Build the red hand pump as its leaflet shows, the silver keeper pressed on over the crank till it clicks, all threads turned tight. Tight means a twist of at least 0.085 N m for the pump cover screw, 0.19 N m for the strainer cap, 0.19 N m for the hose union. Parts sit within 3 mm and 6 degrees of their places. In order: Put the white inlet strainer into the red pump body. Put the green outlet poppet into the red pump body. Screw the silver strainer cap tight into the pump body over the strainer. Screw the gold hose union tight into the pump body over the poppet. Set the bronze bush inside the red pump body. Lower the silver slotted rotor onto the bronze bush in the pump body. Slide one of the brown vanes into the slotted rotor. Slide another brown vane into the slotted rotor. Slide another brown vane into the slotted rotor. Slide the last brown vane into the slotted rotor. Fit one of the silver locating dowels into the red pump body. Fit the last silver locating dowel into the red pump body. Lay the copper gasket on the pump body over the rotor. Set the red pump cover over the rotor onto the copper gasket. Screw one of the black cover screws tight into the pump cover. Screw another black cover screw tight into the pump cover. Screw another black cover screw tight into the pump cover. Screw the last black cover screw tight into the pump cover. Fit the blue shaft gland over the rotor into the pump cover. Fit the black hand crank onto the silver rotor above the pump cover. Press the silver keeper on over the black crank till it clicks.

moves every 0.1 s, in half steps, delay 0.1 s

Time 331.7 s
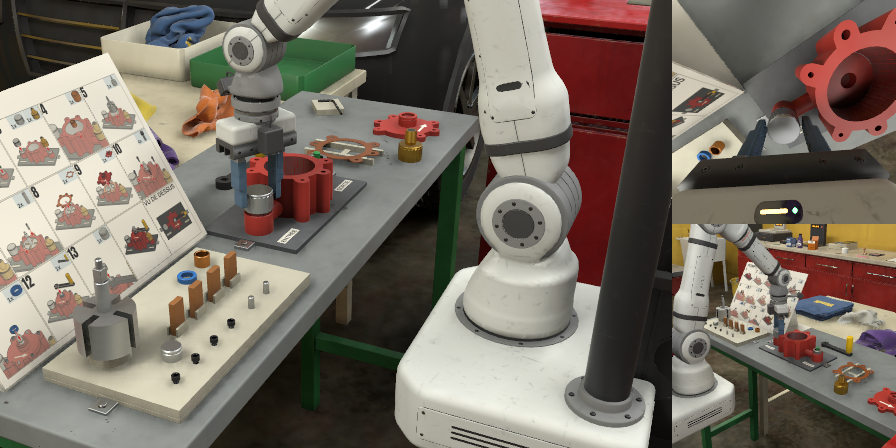C526 R473631533499600499570501572050e540516502

R500500500501380498500
R500500500501380498500
R500500500500380500500
R500500500500380500500
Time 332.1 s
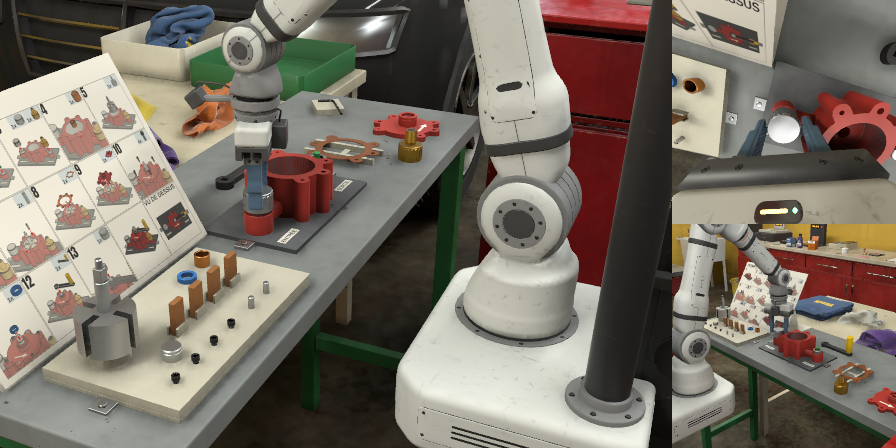C526 R473630533499600500494500600050e540516502

R500500500500380500500
R500500500502380501500
R500498500502380501500
R503498499500380500500
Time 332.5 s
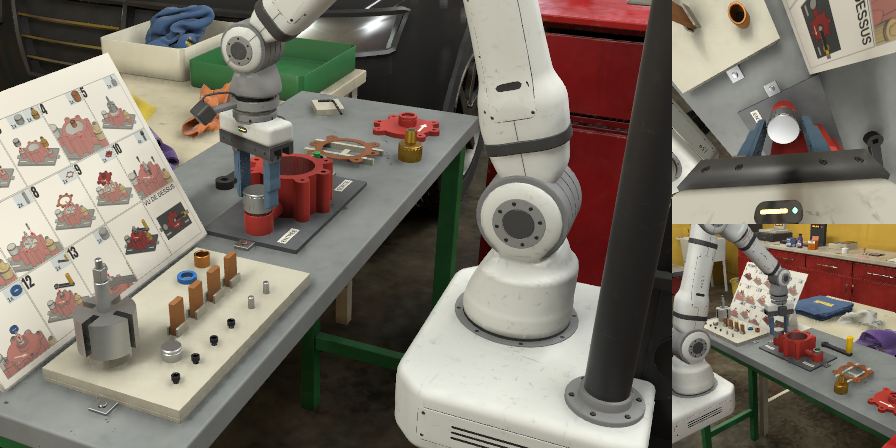C526 R473630533499600500422499562050e540516502

R500500500500380500500
R500500500500380500500
R500500500500380500500
R500500500500380500500
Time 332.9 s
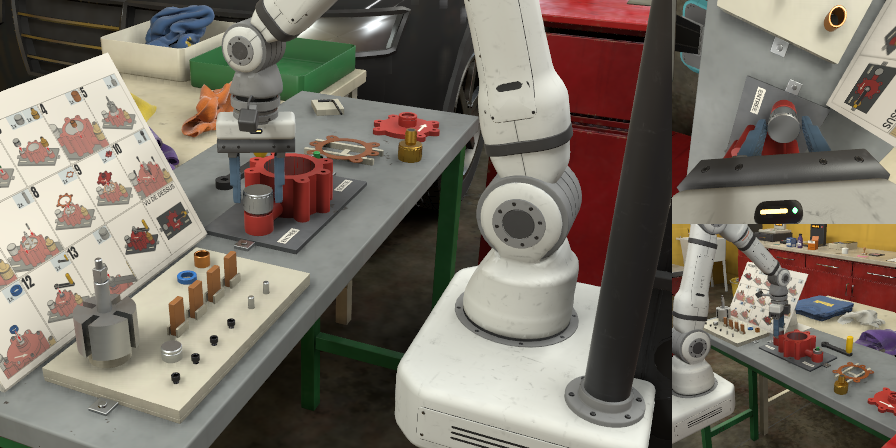C526 R473630533499600500401499483050e540516502

R500500500500388500500
R500498500500426500500
hold
hold
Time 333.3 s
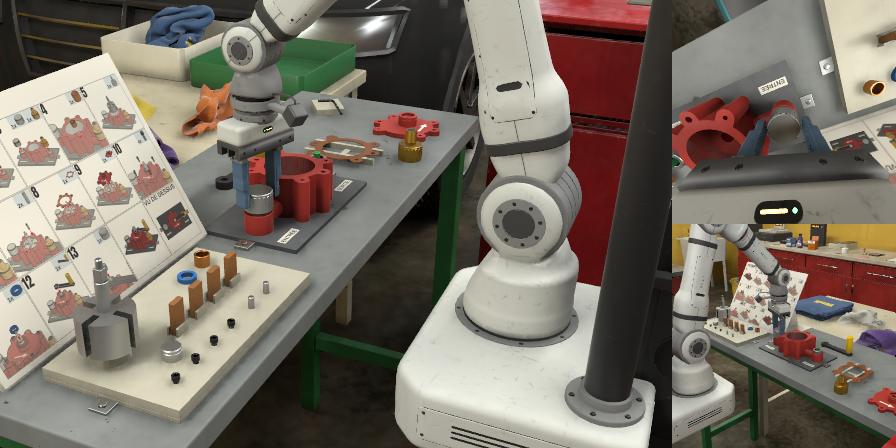C526 R473630533499600500437499422050e540516502

hold
R500500500500500500460
R500500500500508500460
R500500500500546500460
R500500500500590500460
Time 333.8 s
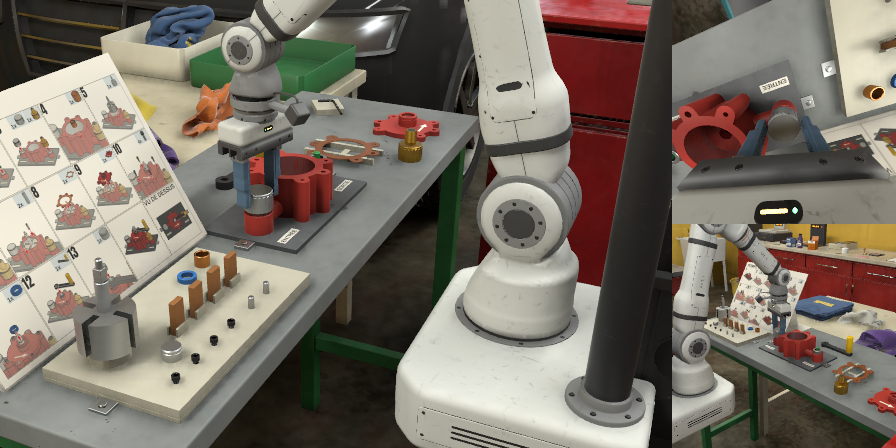C526 R473630533499600500438499422046e540516502

R500500500500614500490
R500500500500620500490
R500500500500620500490
R500500500500620500500
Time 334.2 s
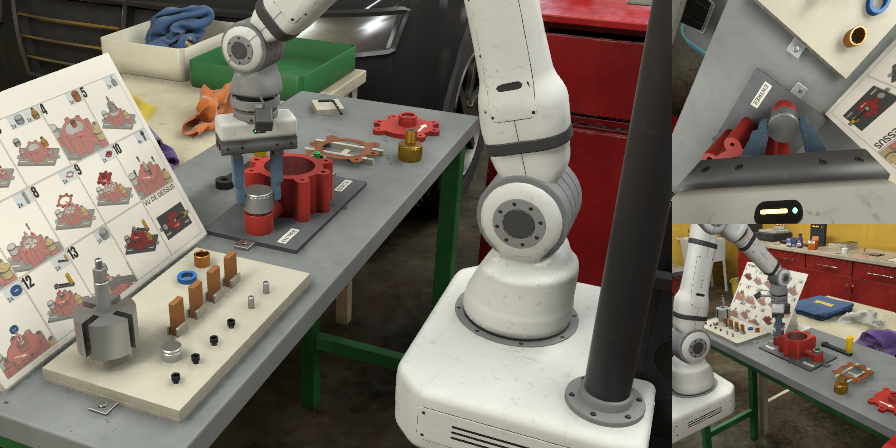C526 R473630533499600500402499480043e540516502

R500500500500620500500
R500500500500620500500
R500500500500620500500
R500500500500620500500
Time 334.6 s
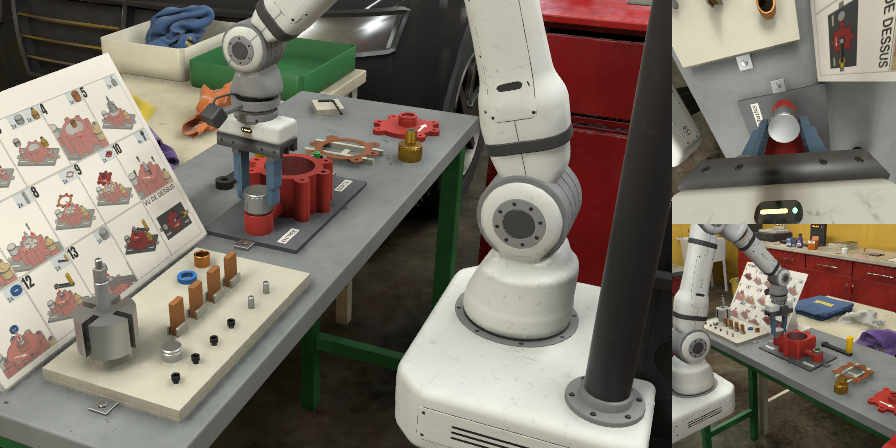C526 R473630533499600500420499560043e540516502

R500500500500620500500
R500500500500620500500
R500500500500620500500
R500500500500620500500
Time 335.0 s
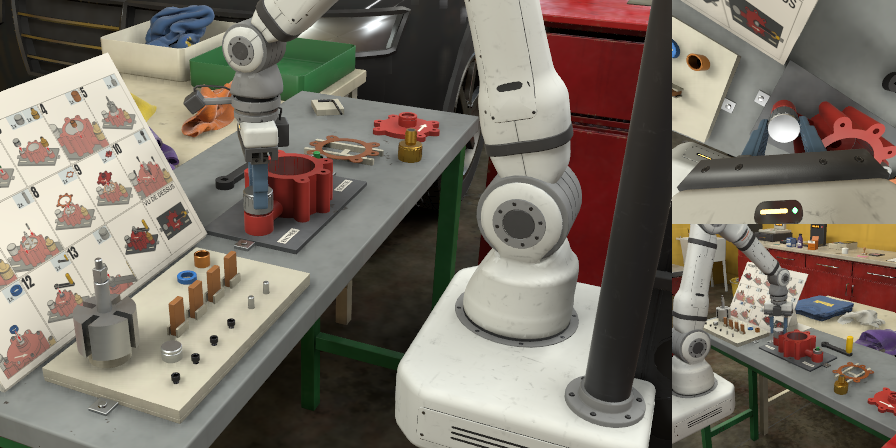C526 R473630533499600500490500600043e540516502

R499500502500620500500
R499500502500620500500
R499500502500620500500
R499500502500620500500
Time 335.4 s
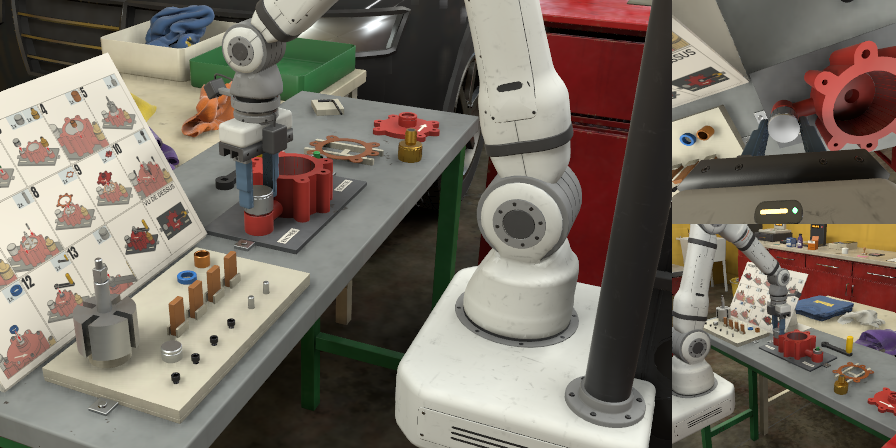C526 R473630533499600500567501574043e540516502

R499500502499620502500
R499500502499620502500
R499500502500620500500
R499500502499622502500
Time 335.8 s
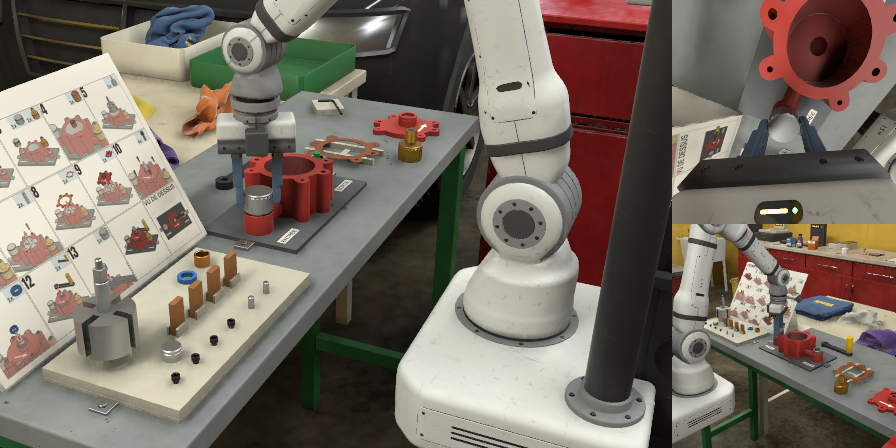C526 R473631533499600500600501500043e540516502

R499500502499622502500
R501500503500620500500
R502500501500620500500
R502500501500620500500
